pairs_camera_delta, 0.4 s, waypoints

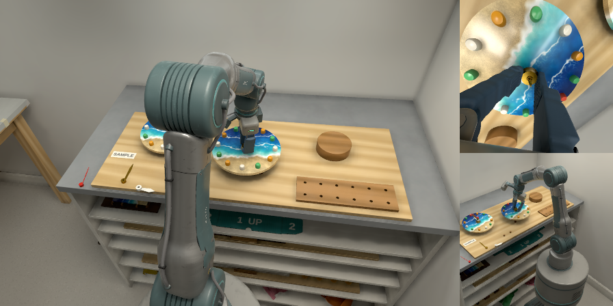R 50 -36 1033, 2 59 81, -19 -79 58, 25. Base. Camera 789, -5 -71 -71

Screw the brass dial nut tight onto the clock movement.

position x=+0 y=-1 z=+1 rotation rx=+0.1 ry=+4.0 rz=+3.8 grip=-11
